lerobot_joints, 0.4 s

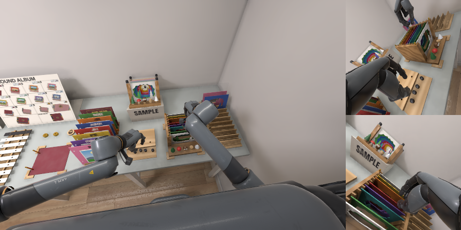R joints -2 18 -29 116 -5 -70 31, 508 -147 186, 5 0 -100, 100 6 5, 11, tips 17 33 123, 25 61 124, 6 61 124, -13 41 61. L joints 15 65 -66 126 8 -42 51, 406 122 138, 0 -1 -100, -82 57 0, 12, tips 17 -26 123, 25 -67 124, 6 -43 74, -13 -40 66. Torso joints 832. Base. Head -8 55. Camera 121 -9 776, 57 -8 -82, -14 -99 0
{"right_j1.pos": -2.4, "right_j2.pos": 17.9, "right_j3.pos": -28.7, "right_j4.pos": 116.0, "right_j5.pos": -5.4, "right_j6.pos": -70.0, "right_j7.pos": 31.1, "right_grip.pos": 12, "right_thumb_x.pos": 16.8, "right_thumb_y.pos": 32.8, "right_thumb_z.pos": 123.0, "right_index_x.pos": 24.7, "right_index_y.pos": 60.6, "right_index_z.pos": 124.3, "right_middle_x.pos": 5.6, "right_middle_y.pos": 60.5, "right_middle_z.pos": 124.4, "right_ring_x.pos": -13.3, "right_ring_y.pos": 41.3, "right_ring_z.pos": 61.2, "left_j1.pos": 15.1, "left_j2.pos": 64.9, "left_j3.pos": -66.4, "left_j4.pos": 126.2, "left_j5.pos": 8.4, "left_j6.pos": -42.0, "left_j7.pos": 51.0, "left_grip.pos": 13, "left_thumb_x.pos": 16.9, "left_thumb_y.pos": -26.1, "left_thumb_z.pos": 123.3, "left_index_x.pos": 25.3, "left_index_y.pos": -66.6, "left_index_z.pos": 124.3, "left_middle_x.pos": 5.6, "left_middle_y.pos": -43.4, "left_middle_z.pos": 74.5, "left_ring_x.pos": -13.1, "left_ring_y.pos": -40.2, "left_ring_z.pos": 66.3, "t1.pos": 832.5, "forward.pos": 0.0, "left.pos": 0.0, "turn_left.pos": 0.0, "pan.pos": -7.9, "tilt.pos": 55.0}

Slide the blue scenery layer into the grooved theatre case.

{"right_j1.pos": 13.4, "right_j2.pos": 21.3, "right_j3.pos": -17.7, "right_j4.pos": 102.8, "right_j5.pos": 14.4, "right_j6.pos": -82.5, "right_j7.pos": 23.3, "right_grip.pos": 13, "right_thumb_x.pos": 16.9, "right_thumb_y.pos": 32.1, "right_thumb_z.pos": 123.0, "right_index_x.pos": 25.3, "right_index_y.pos": 61.0, "right_index_z.pos": 124.3, "right_middle_x.pos": 5.6, "right_middle_y.pos": 61.0, "right_middle_z.pos": 124.5, "right_ring_x.pos": -13.2, "right_ring_y.pos": 40.5, "right_ring_z.pos": 66.8, "left_j1.pos": 15.0, "left_j2.pos": 64.9, "left_j3.pos": -66.4, "left_j4.pos": 126.3, "left_j5.pos": 8.3, "left_j6.pos": -42.0, "left_j7.pos": 51.0, "left_grip.pos": 13, "left_thumb_x.pos": 17.1, "left_thumb_y.pos": -26.2, "left_thumb_z.pos": 123.3, "left_index_x.pos": 25.3, "left_index_y.pos": -66.6, "left_index_z.pos": 124.3, "left_middle_x.pos": 5.6, "left_middle_y.pos": -43.4, "left_middle_z.pos": 74.6, "left_ring_x.pos": -13.3, "left_ring_y.pos": -40.0, "left_ring_z.pos": 65.6, "t1.pos": 832.2, "forward.pos": 0.0, "left.pos": 0.0, "turn_left.pos": 0.0, "pan.pos": -7.9, "tilt.pos": 55.0}
